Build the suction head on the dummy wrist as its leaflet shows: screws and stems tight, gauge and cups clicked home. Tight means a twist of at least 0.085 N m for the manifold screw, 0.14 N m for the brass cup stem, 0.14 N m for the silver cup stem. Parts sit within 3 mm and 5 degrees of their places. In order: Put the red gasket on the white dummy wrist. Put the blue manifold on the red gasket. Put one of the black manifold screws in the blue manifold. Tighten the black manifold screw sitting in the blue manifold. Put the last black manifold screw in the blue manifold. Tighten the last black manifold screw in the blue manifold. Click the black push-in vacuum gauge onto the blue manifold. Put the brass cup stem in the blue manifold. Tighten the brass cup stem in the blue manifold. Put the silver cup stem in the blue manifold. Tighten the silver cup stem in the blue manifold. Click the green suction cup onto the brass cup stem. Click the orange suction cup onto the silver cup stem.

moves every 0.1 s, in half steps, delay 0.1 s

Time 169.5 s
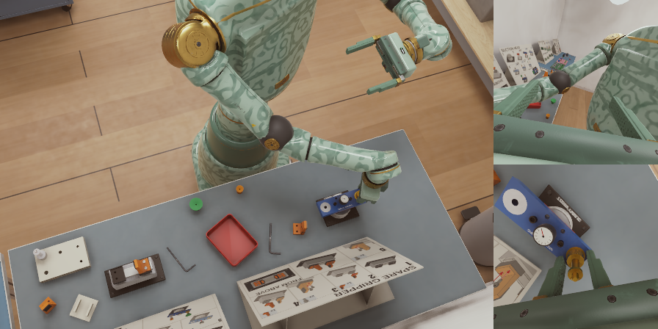C566 R602829374501600500512500599034e532771395 L582745426408507460460491591110e627771513

R500500500500388500500
R500500500500390500500
R498500499500390500500
R498498499500390500500
R499498502500390500500
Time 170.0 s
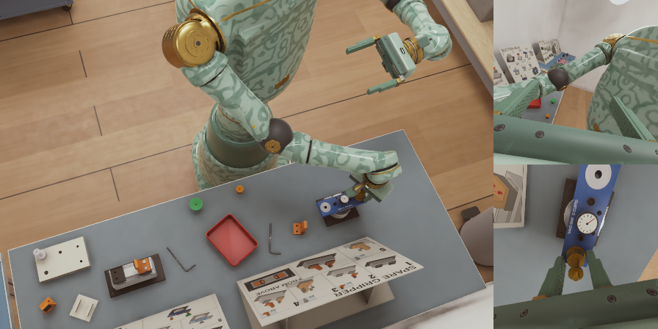C566 R602829374501600500415500553034e531770391 L582745426408507460460491591110e627771513

R499500502500388500500
R500500500500388500500
R498500499500390500500
R500498500500390500500
R500498500500390500500
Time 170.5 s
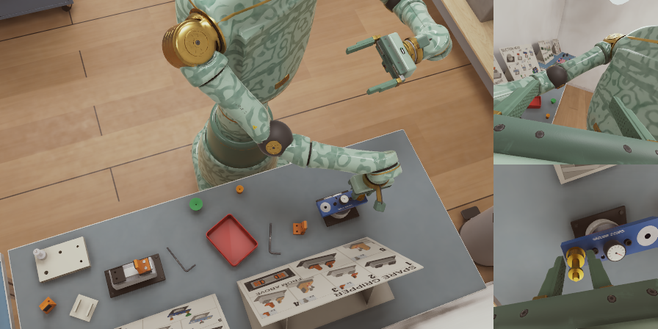C566 R602829374500600500407500463034e531769389 L582745426408507460460491591110e627771513

R500498500500388500500
R499500502500388500500
R498500499500390500500
R498498499500398500480
R500498500500440500500
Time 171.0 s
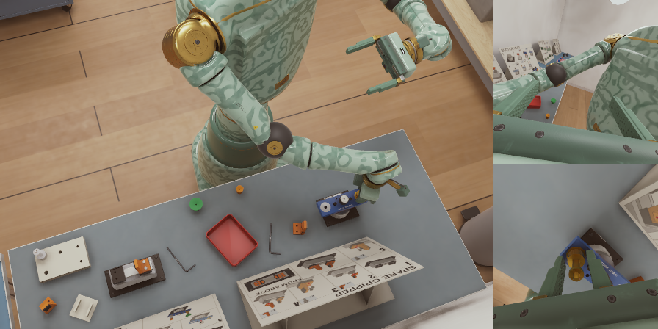C566 R602829374500600500493500400031e531767387 L582745426408507460460491591110e627771513

R500498500500494500500
R500500500500550500500
R500500500500590500500e500500500
R500500500501610498500
R500500500501612498500
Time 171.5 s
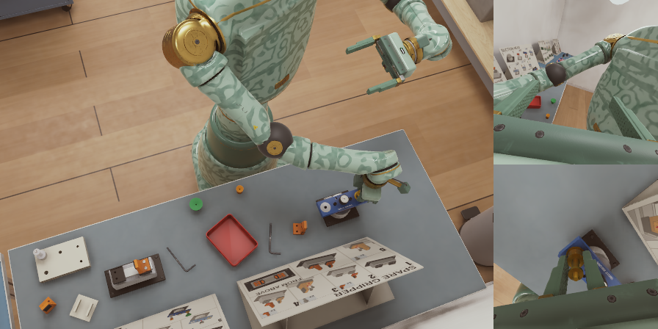C566 R602829374500600500475500403024e531767387 L581745426408507460460491591110e627771513

R500500500500610500500
R500498500500610500500
R500498500500612500500
R500498500500612500500
R500498500500610500500
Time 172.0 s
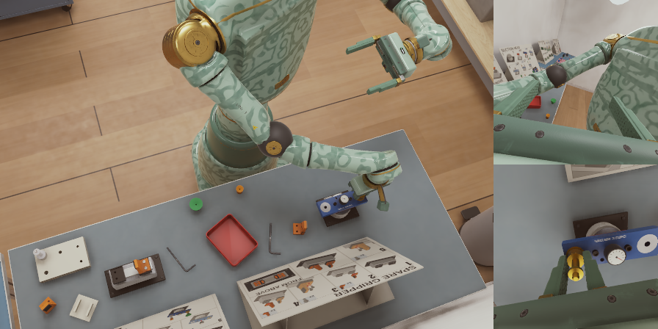C566 R602829374500600500404500472024e531768389 L582745426408507460460491591110e627771513

R500498500500610500500
R500498500500610500500
R500498500500610500500
R500498500498612499500
R500498500498612499500e500502506
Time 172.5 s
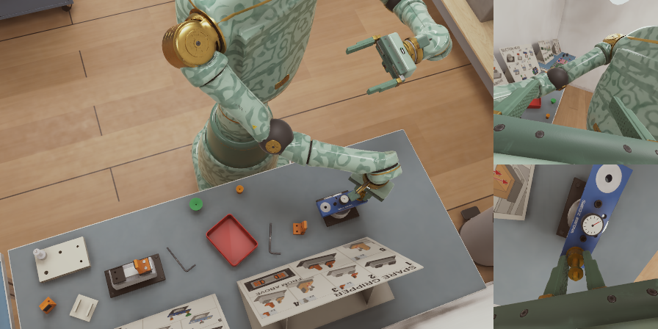C566 R602829374500600500426500567024e532770392 L582745426408507460460491591110e627771513

R500498500500610500500
R500498500500610500500
R500498500500610500500
R500498500500610500500
R500498500498612499500
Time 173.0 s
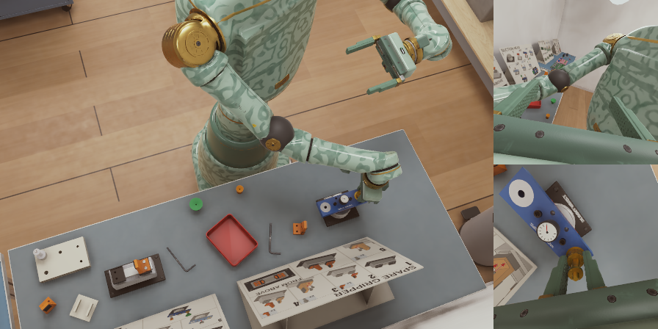C566 R602829374500600500520500598024e533771394 L582745426408507460460491591110e627771513

R499498502498612499500
R499498502500610500500
R499498502500610500500
R499498502500610500500
R499498502501610498500e503504509
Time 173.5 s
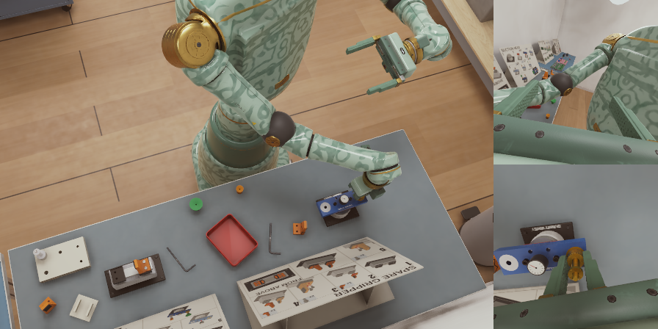C566 R602829374500600500594500533024e534772399 L582745426408507460460491591110e627771513

R499498502500610500500
R499498502500612500500
R500498500501612498500
R500498500500604500500
R500498500500564500500
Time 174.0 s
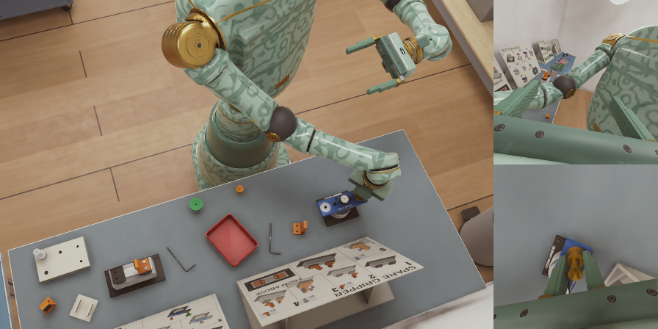C566 R602829374500600500577500436024e535772403 L582745426408507460460491591110e627771513

R500498500500524500500
hold
hold
R500498500500494500510
R500496500500480500500
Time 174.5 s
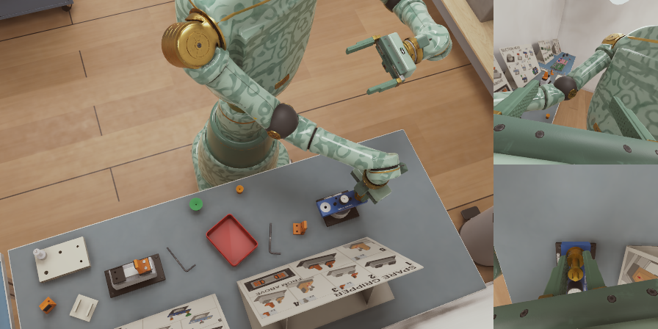C566 R602829374500600500555500417024e536772404 L581745426408507460460491591110e627771513

R499498502500446500500
R499500502500410500500e491502483
R500500500500392500500
R498500499500390500500
R498500501500390500500
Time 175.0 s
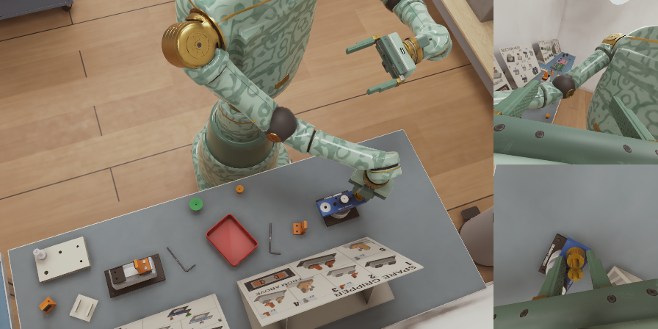C566 R602829374500600500592500462034e535772401 L582745426408507460460491591110e627771513

R498500501500390500500
R500498500502390501500
R500498500502388501500
R500500500500388500500
R500500500500390500500
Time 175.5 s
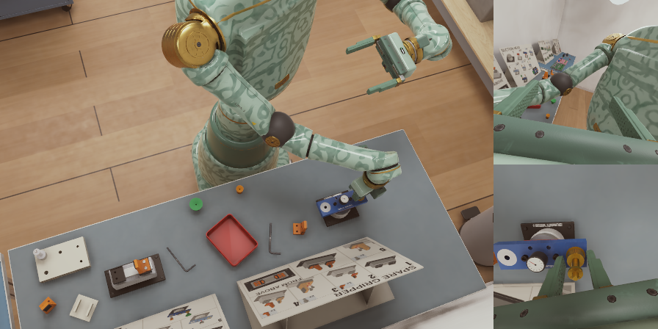C566 R602829374500600500574500568034e533772397 L582745426408507460460491591110e627771513

R498500499500390500500e494492479
R498498501500390500500
R498498499500390500500
R500500500502390501500
R500500500502390501500
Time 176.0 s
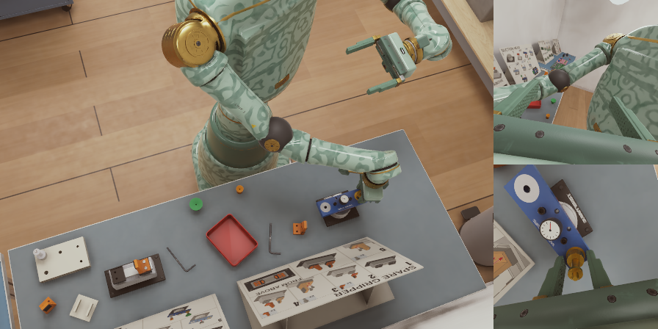C566 R602829374501600500491500600034e532771393 L581745426408507460460491591110e627771513

R500498500500390500500
R498498499498388499500
R499500502500388500500
R499500502500390500500
R500498500500390500500
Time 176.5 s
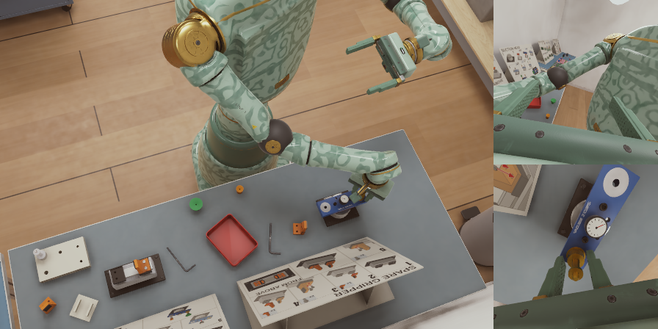C566 R602829374500600500410500543034e532769391 L581745426408507460460491591110e627771513

R500498500500390500500
R498498499500390500500
R498500501500388500500
R500500500500388500500
R500500500500390500500
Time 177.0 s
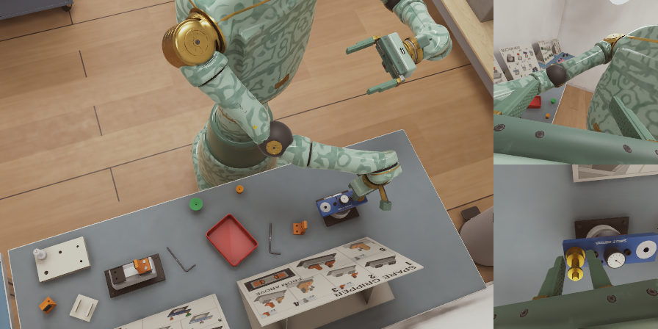C566 R602829374500600500417500445034e531768389 L582745426408507460460491591110e627771513

R500498500500390500500
R500498500500390500500
R500498500500398500480
R498500499500440500500
R499500502502494501500
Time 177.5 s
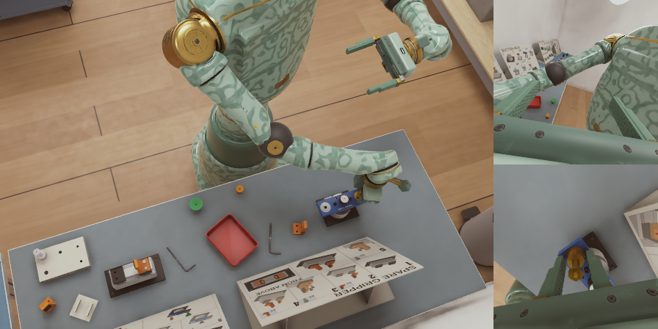C566 R602829374500600500508500400024e531766387 L582745426408507460460491591110e627771513

R498500499502550501500
R498500499501590498500
R499500502500608500500
R499500502500612500500
R499500502500612500500
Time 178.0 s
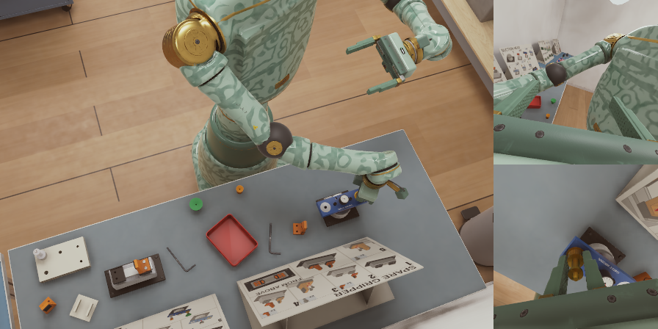C566 R602829374500600500456500410023e531767388 L582745426408507460460491591110e627771513

R499500502500610500500e500504500
R499500502500610500500
R499500502500610500500
R499500502500610500500
R499500502500612500500
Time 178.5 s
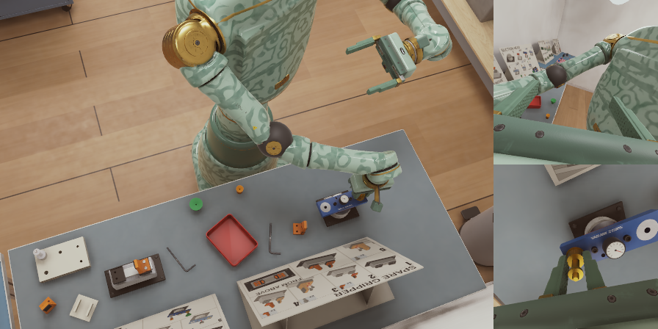C566 R602829374500600500400500492023e531768389 L581745426408507460460491591110e627771513

R499500502500612500500
R499500502500610500500
R499500502500610500500
R500500500500610500500
R500500500500610500500
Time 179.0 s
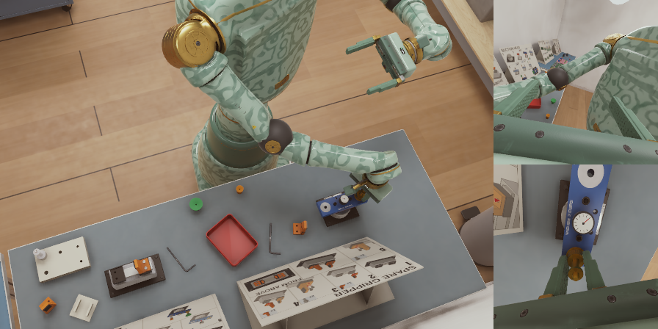C566 R602829374500600500442500581023e532770392 L581745426408507460460491591110e627771513

R500500500500612500500
R500500500500612500500
R500500500500610500500
R500500500501610498500e500504508
R500500500499612498500
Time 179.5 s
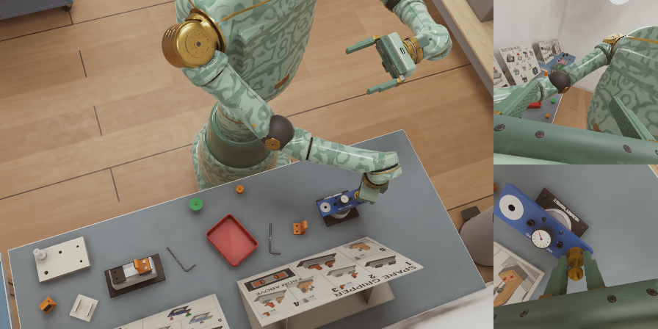C566 R602829374500600500539500592023e533771395 L581745426408507460460491591110e627771513

R500498500500612500500
R500498500500610500500
R500498500500610500500
R500498500500610500500
R500498500500610500500e505502512
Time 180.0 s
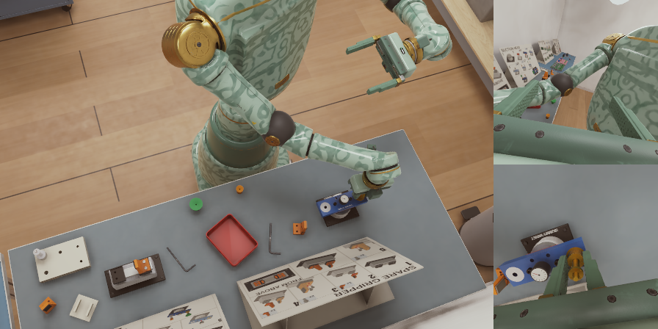C566 R602829374500600500599500513023e534772399 L582745426408507460460491591110e627771513

R500498500500610500500
R500498500500612500500
R500498500500604500500
R500498500500564500500
R500498500500524500500
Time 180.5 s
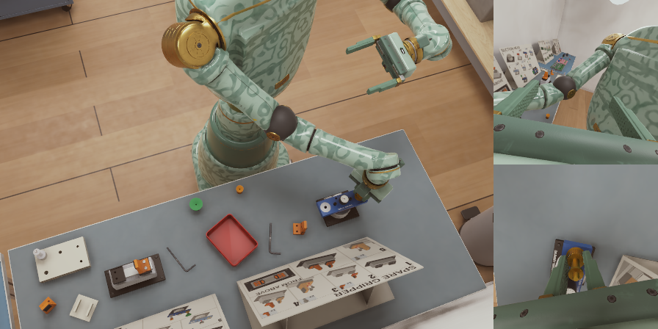C566 R602829374501600500564500423023e535773403 L582745426408507460460491591110e627771513

hold
hold
R500498500500492500510
R500498500500482500500
R500498500500450500500
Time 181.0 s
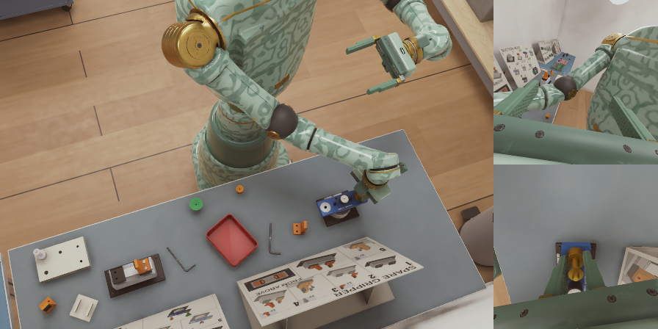C566 R602829374501600500558500419033e536772404 L582745426408507460460491591110e627771513

R498500501500416500500e491500481
R498500501500400500500
R498500499500398500500
R500500500500396500500
R500500500500396500500
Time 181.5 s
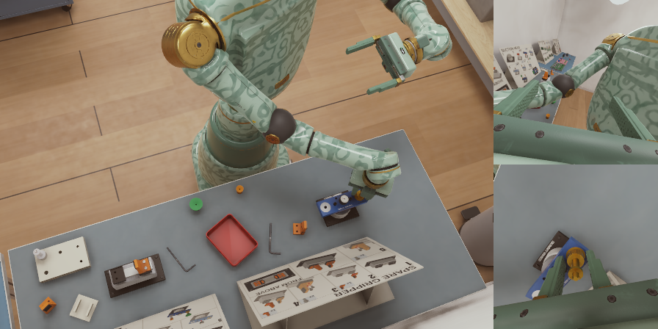C566 R602829374500600500597500476033e534772400 L581745426408507460460491591110e627771513

R498500499500398500500
R498500499500398500500
R499498502500398500500
R499498502500398500500
R498500499500396500500
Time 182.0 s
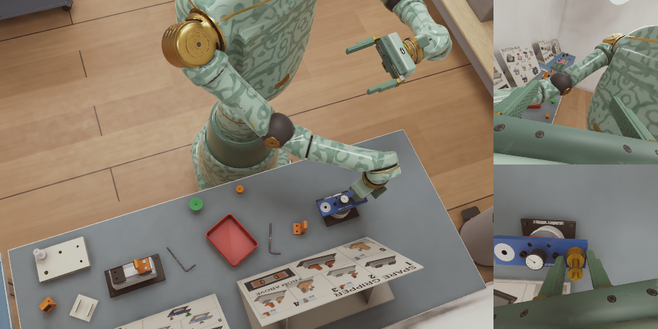C566 R602829374501600500575500566033e533772397 L582745426408507460460491591110e627771513

R498500499500396500500
R500500500499398502500
R500498500499398502500
R500498500500398500500
R498500501500398500500
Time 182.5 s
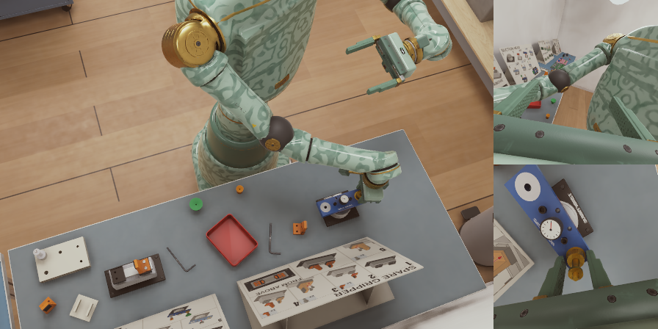C566 R602829374500600500490500599033e532770394 L582745426408507460460491591110e627771513

R498500501500396500500
R500498500500396500500
R500498500500398500500
R500500500500398500500
R500500500500398500500
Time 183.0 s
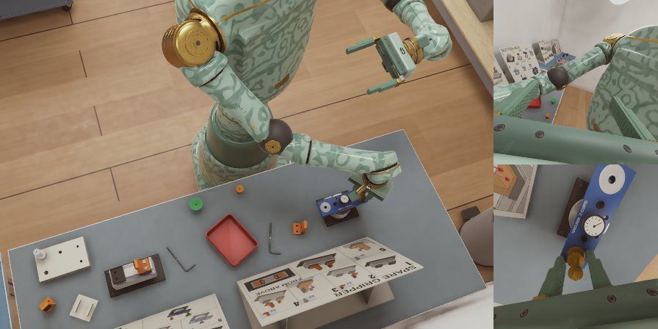C566 R602829374501600500413501549033e531770391 L582745426408507460460491591110e627771513

R498500499500406500480
R498498499500446500500
R500498500500494500500
R500498500500546500500e501498496
R500498500500584500500
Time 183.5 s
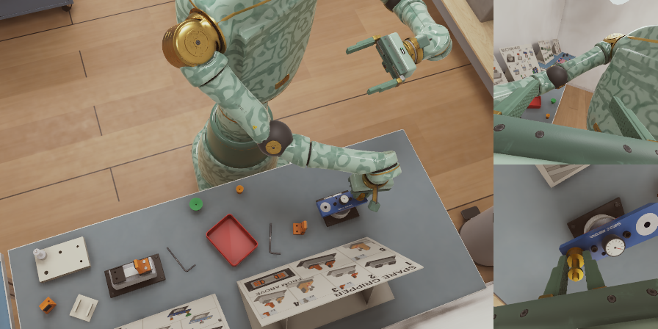C566 R602829374500600500400500491023e531769390 L582745426408507460460491591110e627771513

R500498500500598500500
R500498500500602500500
R500498500500602500500
R499498502500602500500
R499498502500602500500
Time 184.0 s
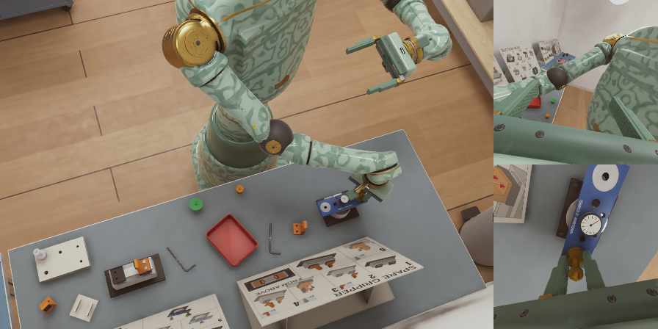C566 R602829374500600500429500570023e532769391 L581745426408507460460491591110e627771513

R499498502500602500500
R499498502501602498500
R500498500501602498500
R500498500500600500500
R500498500500600500500
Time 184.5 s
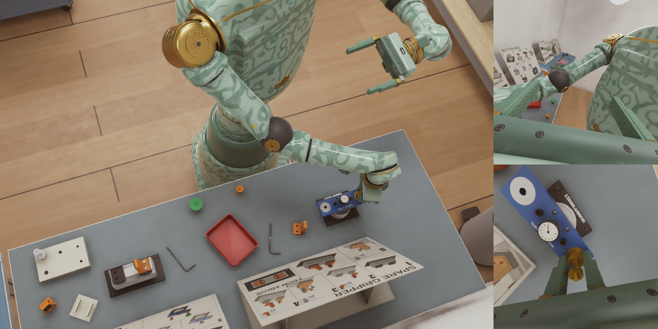C566 R602829374501600500516500599023e532771394 L582745426408507460460491591110e627771513

R500498500500602500500e502502507
R500498500500602500500
R500498500500602500500
R500498500500602500500
R499498502500604500500
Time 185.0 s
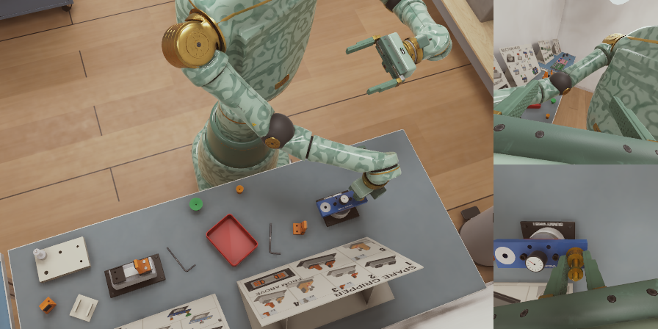C566 R602830374500600500589500546024e533772397 L582745426408507460460491591110e627771513

R499498502500604500500
R499498502498604499500
R500498500498596499500
R500498500500560500500e501498504
R500498500500524500500
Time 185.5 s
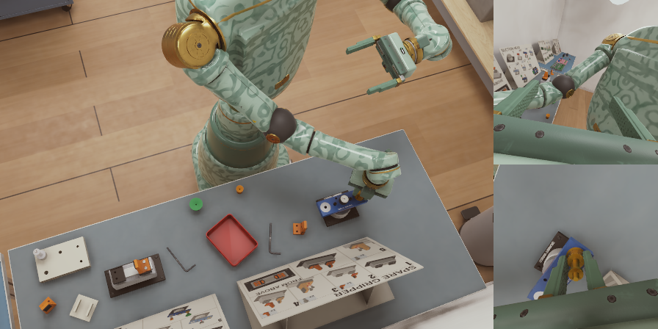C566 R602829374500600500590500457024e535773402 L582745426408507460460491591110e627771513

hold
hold
R500498500500524500500
R500498500500542500500
R499498502500532500500
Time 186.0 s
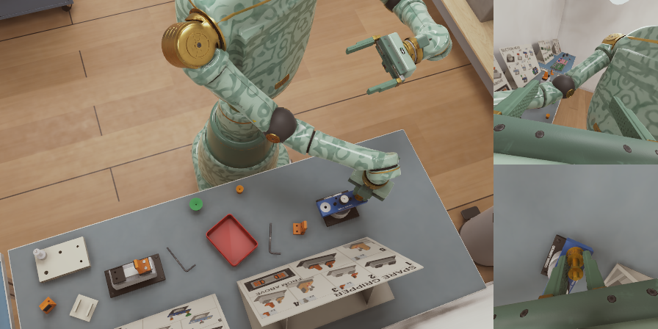C566 R602829374500600500582500442024e535772402 L581745426408507460460491591110e627771513

hold
hold
hold
R500500500500502500511
hold
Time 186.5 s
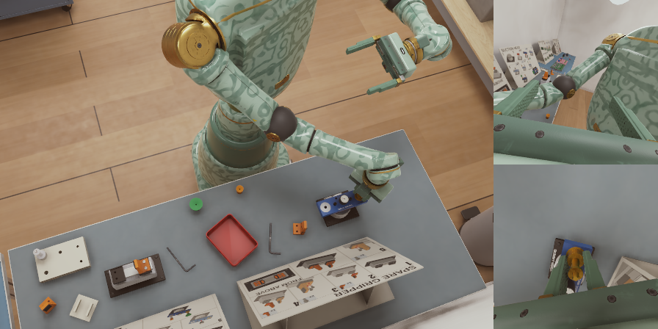C566 R602829374500600500573500432024e535773402 L582745426408507460460491591110e627771513

hold
hold
hold
R499498502
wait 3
R498476499
R498452499
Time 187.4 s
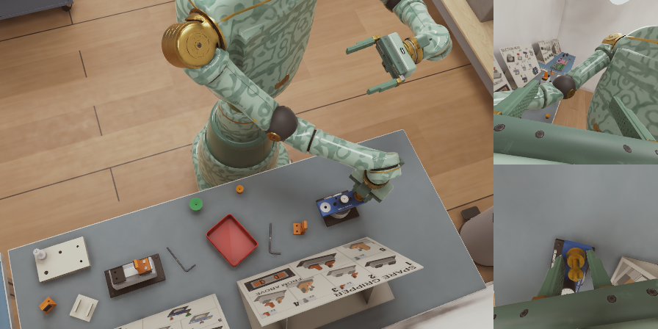C566 R602829374500600500573500431035e535772402 L582745426408507460460491591110e627771513

R500440500
R498440499
R487446488498492499500
R473456471496482501500e492506491
R453470448493468504500
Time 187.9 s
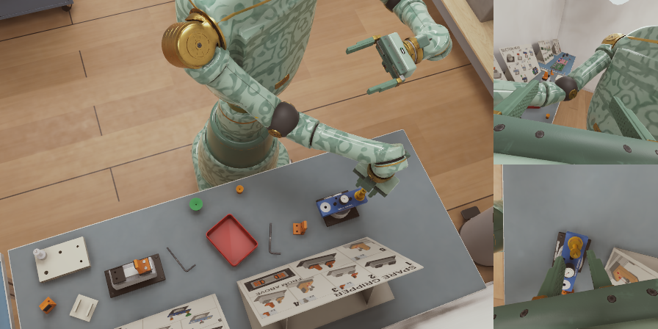C566 R600814372501600499575499434035e536773405 L582745426408507460460491591110e627771513

R438482431490456505500
R427494425490450505500
R422502426489448507500
R419506429489446509500e438532456
R417508431489446509500e431530452
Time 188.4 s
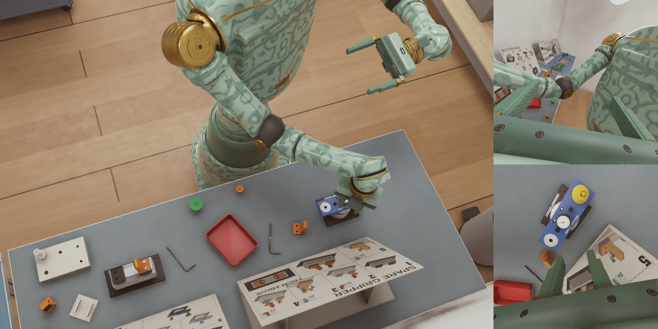C566 R585811356499600491594498467035e527779398 L582745426408507460460491591110e627771513

R414510434488446511500e424528454
R412514440490446514500e419524456
R410514445490446514500
R409514447490446514500
R406514452490444518500
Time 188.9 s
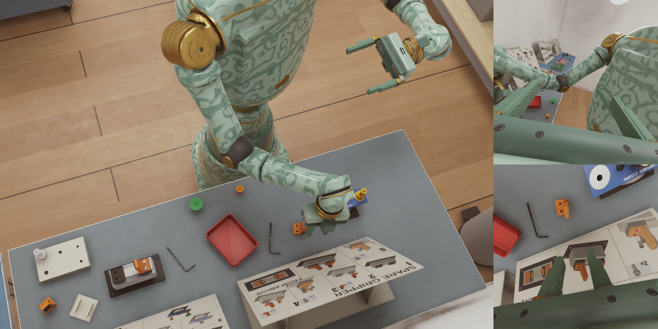C566 R562814339497598479598507517035e506786386 L582745426408507460460491591110e627771513

R403516456490444518500
R403516462490446518500
R402516466490448520500
R404516471492450520500
R411514477494454521500
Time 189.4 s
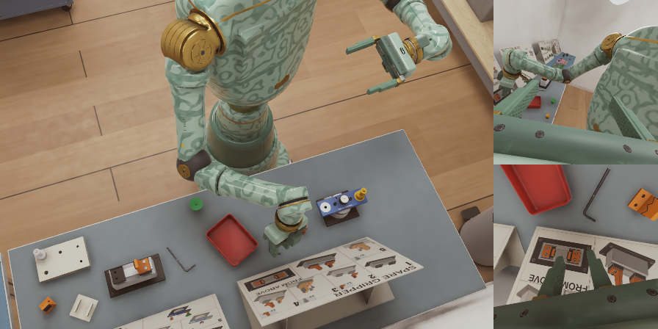C566 R533818326495594465571528564035e471786377 L581745426408507460460491591110e627771513

R425512485494460519500
R440510490495468515500
R458506493497480510500
R472504496498488506500
R486502498
